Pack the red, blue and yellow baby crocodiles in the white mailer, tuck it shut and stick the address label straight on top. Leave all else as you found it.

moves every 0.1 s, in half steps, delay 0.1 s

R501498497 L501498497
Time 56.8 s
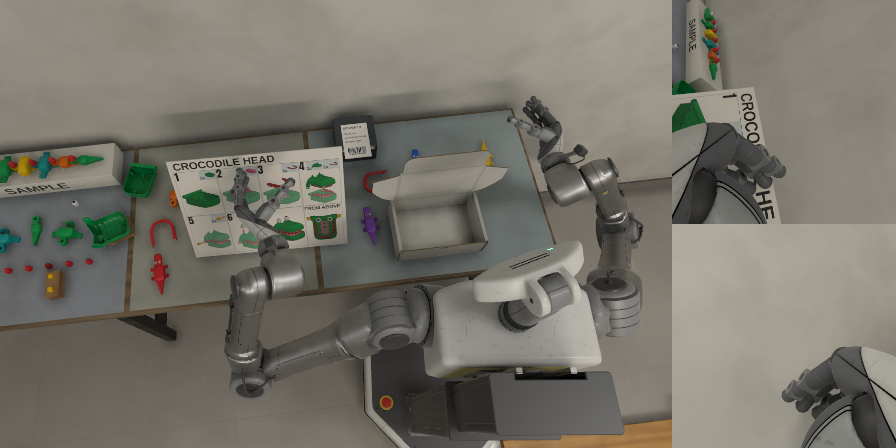C568 R615746427432488572564539567104t509490633i525612635m507613635r489613631e691804366 L455727370527490596593475472104t509510633i525388635m506387635r489387631e442797273

R501496497 L501494497
R502488499e500490500 L504488498e498488501
R504478498e501480497 L504476498e500478500
R503466496e501468497 L503466496e502468499
R503458496e500460500 L501458497e500460500
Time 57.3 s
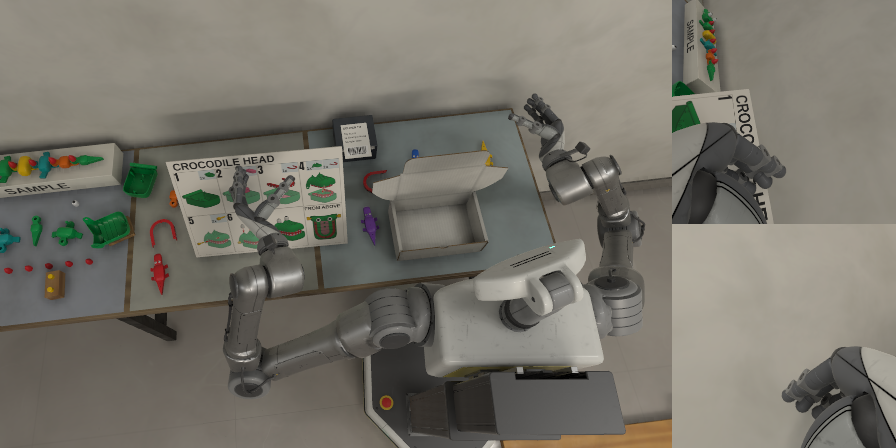C568 R615742427432488572564539567104t509490633i525612635m507613635r489613631e691801366 L455724370527490596593475472104t509510633i525388635m506387635r489387631e442795273

R502448499e498452505 L501448497e496450504
R502444499e497448508 L502442499e492444506
R502450499e499452503 L504448498e496450504
R503456496e502458499 L504456498e500458500
R503458496e500460500 L503456496e500460500
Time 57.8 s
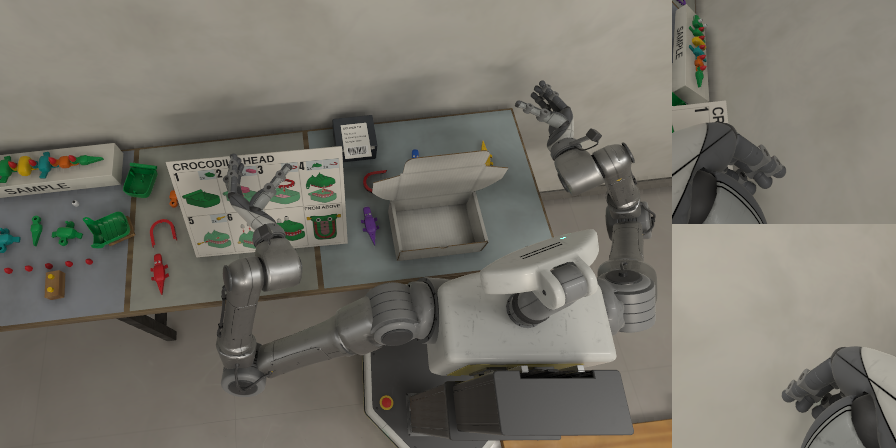C568 R615730427432488572564539567104t509490633i525612635m507613635r489613631e690789368 L455711370527490596593475472104t509510633i525388635m506387635r489387631e441782274

R501456497e500460500 L501456497e500460500
R502456499e499458498 L501456497e500458500
R502454499e502458499 L502454499e500456500
R504454498e500456500 L504452498e498454501
R503456496e501458497 L503456496e500458500
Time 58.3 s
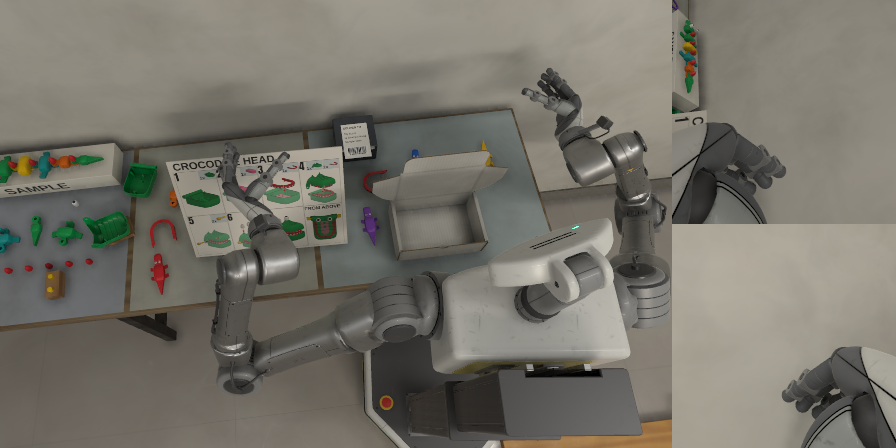C568 R614718427432488572564539567104t509490633i525612635m507613635r489613631e690778368 L455700370527490596593475472104t509510633i525388635m506387635r489387631e441771274

R503456496e501458497 L503456496e500458500
R501454497e500456500 L503454496e500456500
R502454499e500458500 L504454498e500456500
R504454498e500456500 L502452499e498454501
R504456498e501458497 L501454497e501456502
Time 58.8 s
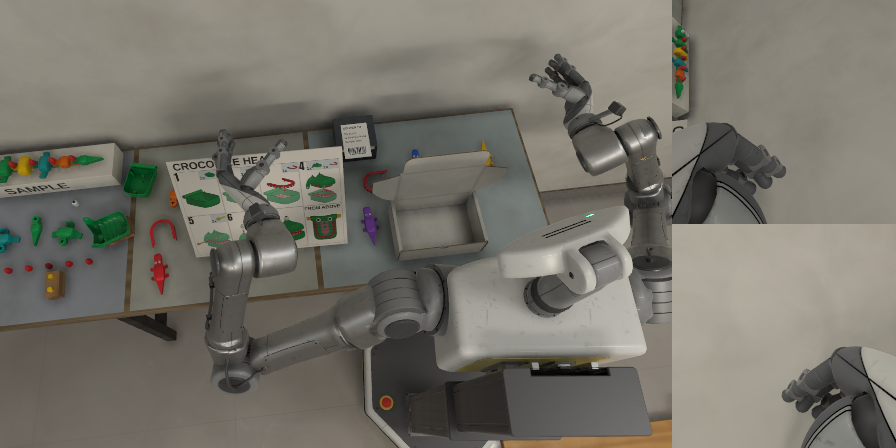C568 R615707427432488572564539567104t509490633i525612635m507613635r489613631e690766368 L455688370527490596593475472104t509510633i525388635m506387635r489387631e441759274

R503454496e500456500 L503452496e501456502
R501454497e500456500 L503452496e500456500
R501454497e500456500 L504454498e500456500
R504458498e501458497 L504458498e502460499
R504462498e501464493 L503462496e505466497
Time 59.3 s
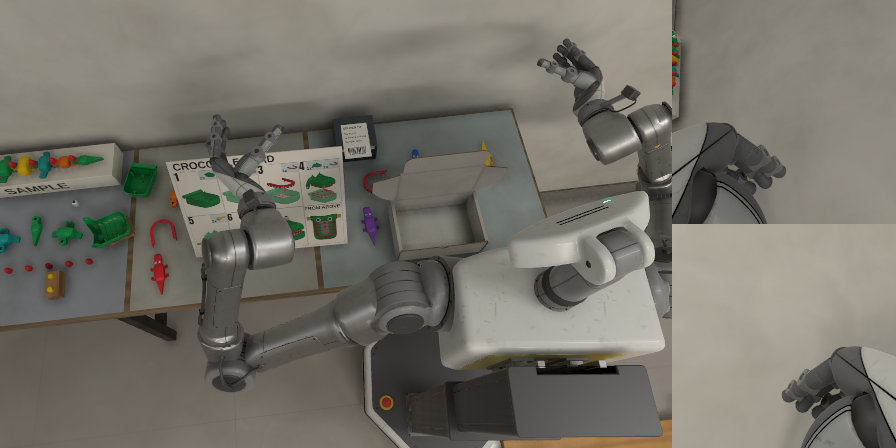C568 R614695427432488572564539567104t509490633i525612635m507613635r489613631e690755367 L455677370527490596593475472104t509510633i525388635m506387635r489387631e441748274

R503472496e502474490 L501472497e507474496
R501484497e502484495 L501484497e504486498
hold
hold
hold
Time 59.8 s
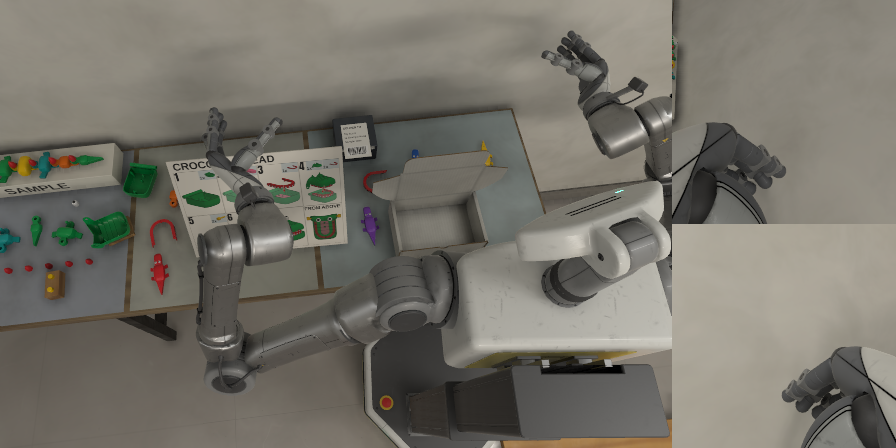C568 R615691427432488572564539567104t509490633i525612635m507613635r489613631e691749366 L455672370527490596593475472104t509510633i525388635m506387635r489387631e443742273

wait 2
Rm500499500
R503498496i498500500m499487501r500493501
Ri495500500m498454486r499465497
Ri493500499m499443464r500435471
Ri494500499m501454452r500443448
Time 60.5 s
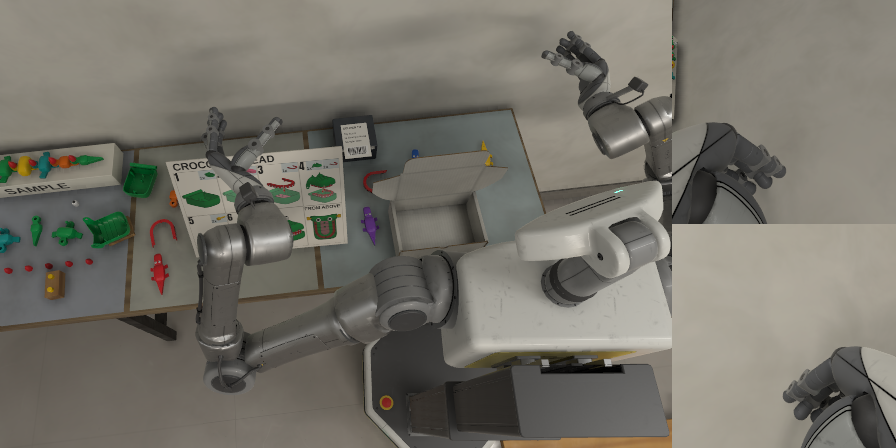C568 R615691427432488572564539567096t509490633i523612635m505593634r488600632e691749366 L455672370527490596593475472104t509510633i525388635m506387635r489387631e442742273

Rm501480464r503471447
Rr501494473
Rm501498492r501499492
Rm501500495r500500496
hold
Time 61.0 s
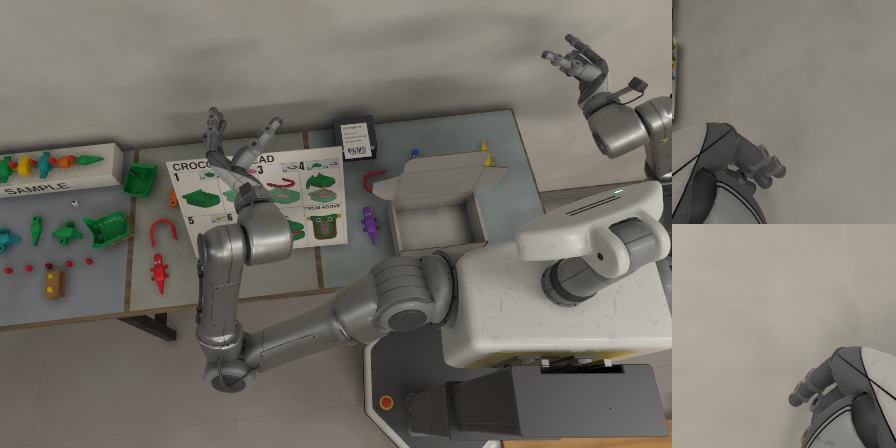C568 R615691427432488572564539567073t509490633i517612634m506547584r489543576e691749366 L455672370527490596593475472104t509510633i525388635m506387635r489387631e442742273

Rt501504501i500492502
R503498496500496500500t501507501i499489502r500500499
R504500496499488503500t502510500i500487501
R506504495499480503500t502510500i500489500
R507506492497470504500t502510500i500490500
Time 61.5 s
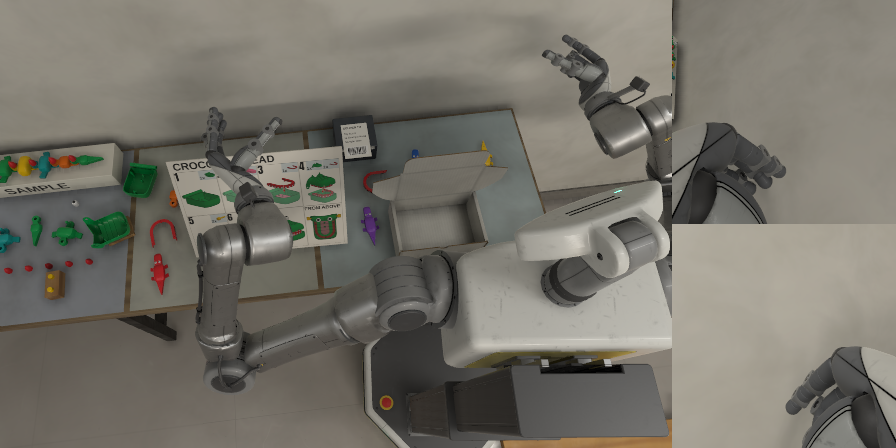C568 R614691427429488570561539569061t510497634i516601636m507547580r489544572e692749365 L455672370527490596593475472104t509510633i525388635m506387635r489387631e442742273

R507506487496458506500t502510500i500490500
R510506484494450510500t502510500i500490500
R512506480494446514500t502511500i500490500e550508434
R516506478491446518500t502511500i500495500e536512439
R518506478491446522500t500499500i500499500
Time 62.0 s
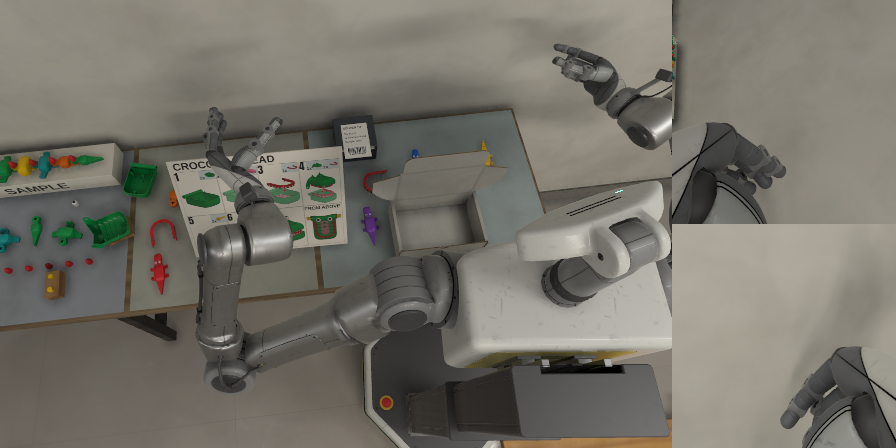C568 R615693423410485540530546584037t512513634i516585636m507547580r489544572e705750352 L455672370527490596593475472104t509510633i525388635m506387635r489387631e442742273

R518502478489448526500t500507499i501490498m500500498r500500498
R518502478487450527500t500498500i500498500m499500500r500500499
R518500478484452530500t500502500r500500501
R518502478483454533500t500503500i500499500m500500501r500500501
R519500479481456534500t501516498i501485497m500500497r500500498
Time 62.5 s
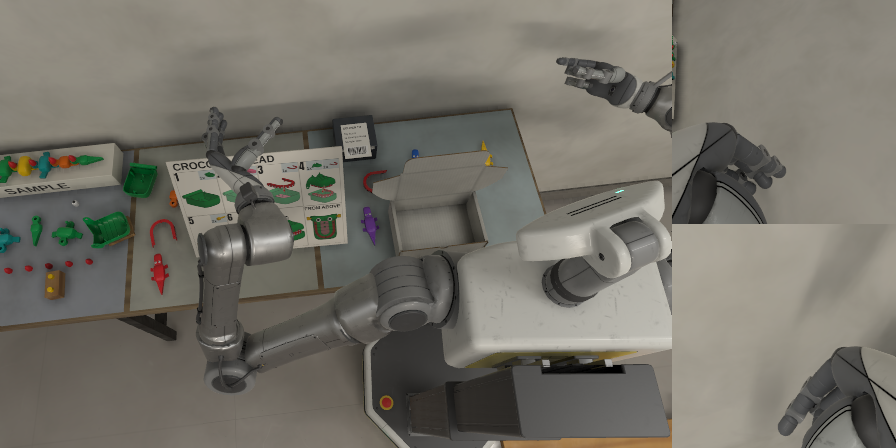C568 R619693416406467501480558579029t513518634i517579635m506547580r489543571e705756343 L455672370527490596593475472104t509510633i525388635m506387635r489387631e443742273

R519500479478460536500t500501500i499501500m501500500r500500499
R520500481476462537500t499497501i499506501m500500501r500500501
R520500483472464539500
R520500486471468540500r500500501
R517502489468470539500
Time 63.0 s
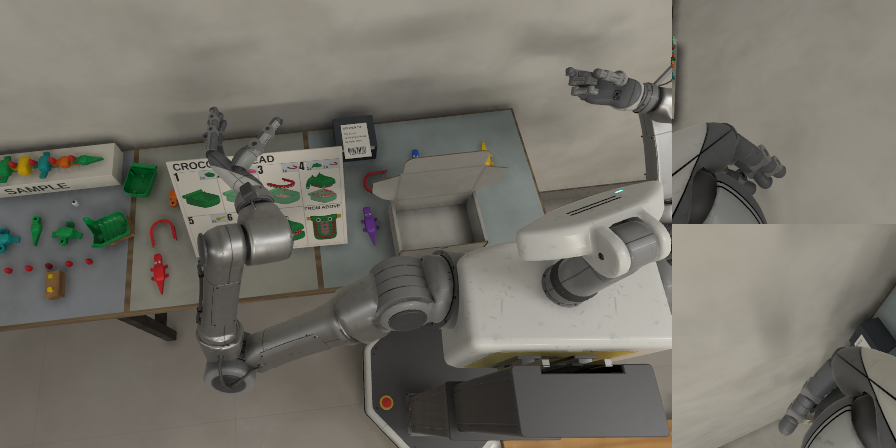C568 R625692411425437481438558552026t514521634i516580636m507547580r489543571e693767342 L455672370527490596593475472104t509510633i525388635m506387635r489387631e443742273

R516502492468474539500
R516502496465476538500
R515506499463480537500
R514508502458482537500
R513510503458484537500
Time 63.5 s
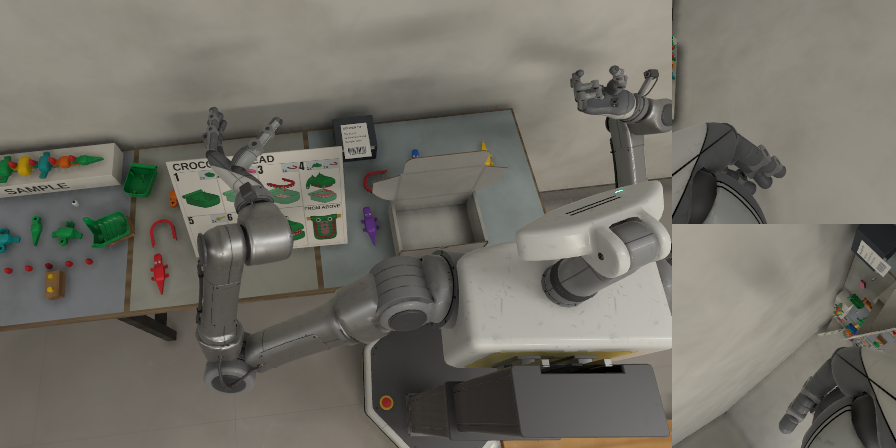C568 R630692410454411492412544518027t514520635i516580636m507547580r489543572e682776338 L455672370527490596593475472104t509510633i525388635m506387635r489387631e443742273

R510514506456488533500
R508518512455490532500
R505520513453492531500
R501524515450492530500
R498528514448494526500
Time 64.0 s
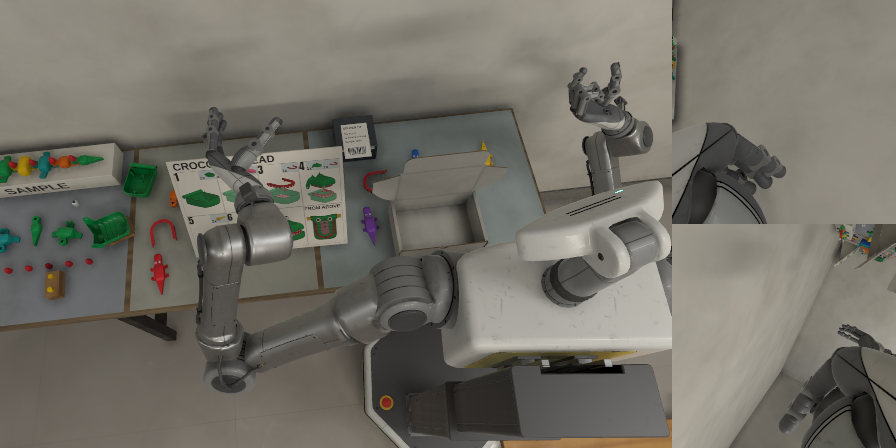C568 R633696414481406527402518495027t514520635i516580636m507547580r489543572e673784328 L455672370527490596593475472104t509510633i525388635m506387635r489387631e443742273

R497532515448496522500
R495536516447498520500
R491540518446498518500
R487542518446500516500
R484544517444500513500
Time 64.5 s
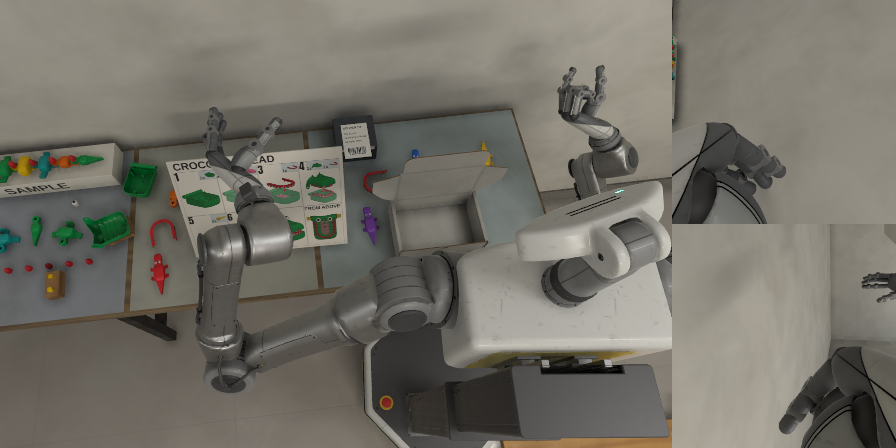C568 R632706421497427568401494489027t514520635i516580636m507547580r489543572e673787317 L455672370527490596593475472104t509510633i525388635m506387635r489387631e442742273

R481550516443500511500
R480554514444498508500
R477556512444498504500
R476558510443498502500
R474560506442500500500
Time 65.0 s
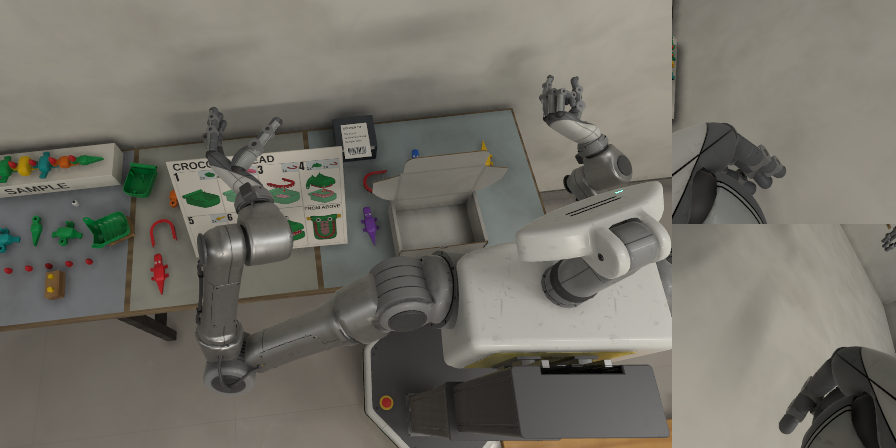C568 R626721427502469595402481496027t514520635i516580636m507547580r489543572e693777316 L455672370527490596593475472104t509510633i525388635m506387635r489387631e442742273

R471562506443498498500
R471566504441498494500
R470566502440496492500
R467566497442494491500
R467566492443494489500
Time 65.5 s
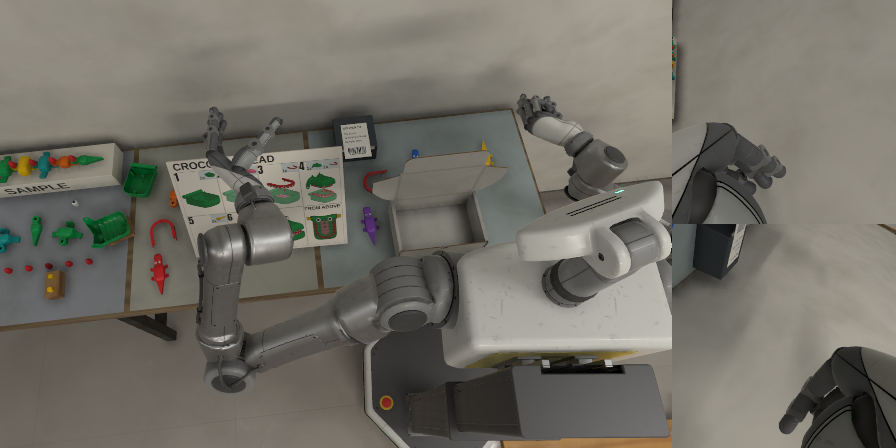C568 R618740429501520598401484504027t514520635i516580636m507547580r489543572e714752335 L455672370527490596593475472104t509510633i525388635m506387635r489387631e442742273

R468564489444492488500
R470558489447492489500
R474548489454492490500
R478536488464494491500
R487524491477496494500
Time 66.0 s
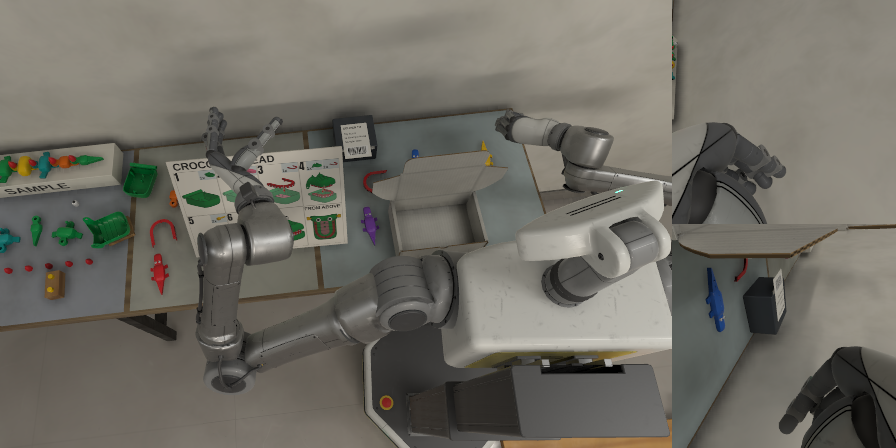C568 R610758426500562579400497503027t514520635i516580636m507547580r489543572e715733354 L455672370526490596593475472104t509510633i525388635m506387635r489387631e442742273

R494514492485496497500
R498504496
hold
hold
hold
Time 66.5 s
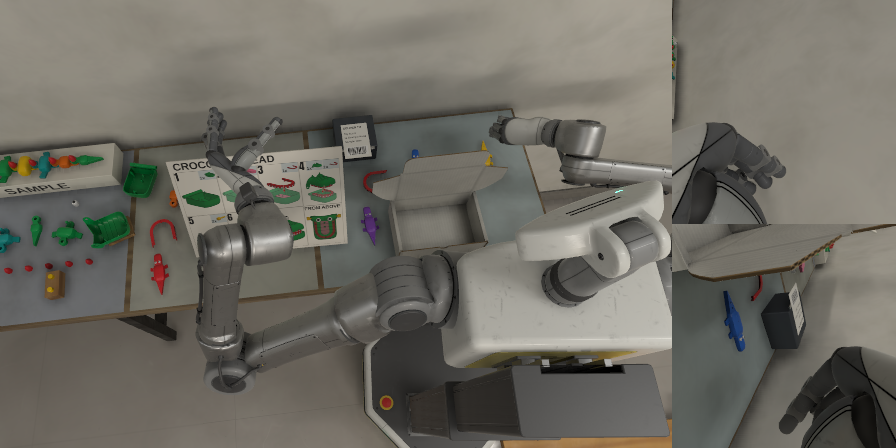C568 R608763425501571571400500501027t514520635i516580636m507547580r489543572e713728359 L455672370527490596593475472104t509510633i525388635m506387635r489387631e443742273

hold
hold
R503498496
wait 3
R501510497
R501524497
R498548496
